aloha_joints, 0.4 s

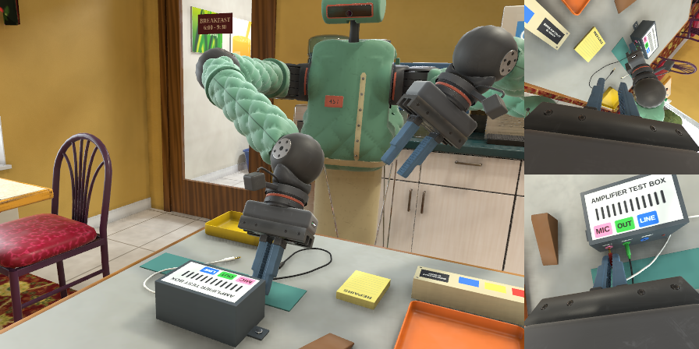R joints 95 8 -116 55 -105 55 -111, 1115 -10 32, 56 -11 -82, -19 -98 0, 5. L joints 87 40 -78 80 102 -67 -118, 976 171 206, 24 -53 -81, 33 -74 59, 26. Torso joints 569. Camera 1663 153 334, -93 -28 -23, -29 96 3
[1.520, 0.700, -1.359, 1.398, 1.776, -1.170, -2.066, 0.23, 1.663, 0.146, -2.027, 0.963, -1.832, 0.961, -1.934, 0.05, 0.569]

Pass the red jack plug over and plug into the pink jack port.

[1.519, 0.699, -1.359, 1.395, 1.777, -1.170, -2.068, 0.23, 1.649, 0.130, -2.019, 0.909, -1.820, 0.953, -1.972, 0.00, 0.569]
